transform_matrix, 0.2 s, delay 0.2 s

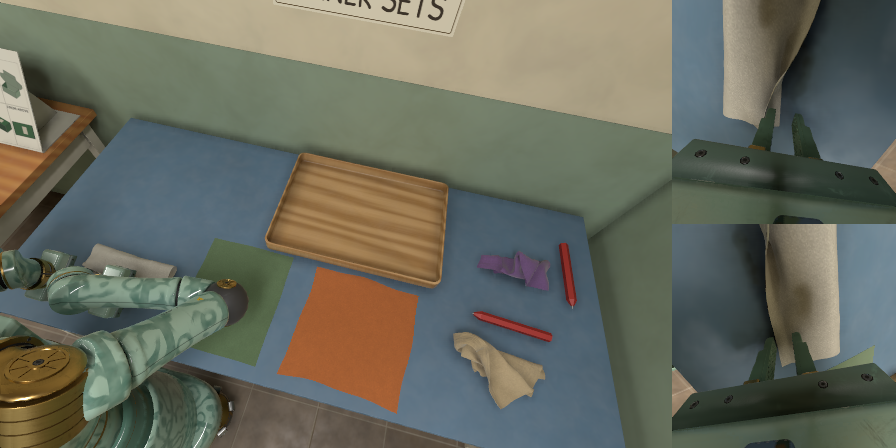R 318 -65 25, 35 -1 -94, 93 -3 35, 24. L 318 92 21, 34 -1 -94, -94 2 -34, 24. Base. Camera 118 -584 874, 53 7 -85, 22 -97 5
right matrix: 0.035 0.935 0.353 0.318 0.999 -0.034 -0.011 -0.065 0.002 0.354 -0.935 0.025; gripper: 0.024
left matrix: -0.025 -0.939 0.342 0.318 -1.000 0.023 -0.012 0.092 0.003 -0.342 -0.940 0.021; gripper: 0.024
base: 0.000 0.000 0.000

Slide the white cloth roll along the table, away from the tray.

right matrix: 0.027 0.941 0.338 0.316 1.000 -0.025 -0.011 -0.065 -0.002 0.338 -0.941 0.032
left matrix: -0.025 -0.944 0.328 0.315 -1.000 0.023 -0.010 0.092 0.002 -0.328 -0.945 0.027
